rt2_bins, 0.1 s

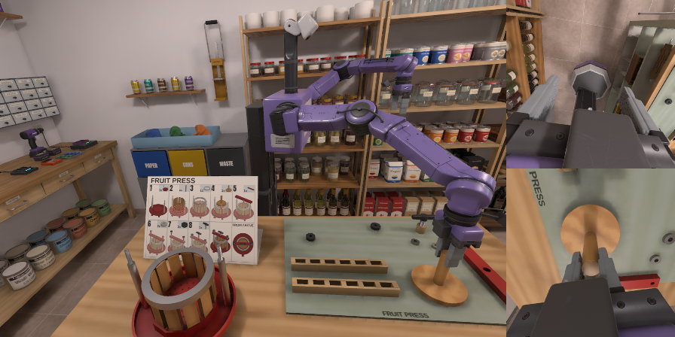R 578 -540 118, 0 0 -100, -32 95 0, 25. L 545 215 368, 0 0 -100, 22 -98 0, 94. Base. Camera 291 -1161 625, -34 85 -40, 94 34 -7

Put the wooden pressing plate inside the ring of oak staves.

0 127 128 133 128 128 130 213 128 128 128 128 128 128 0 128 128 128
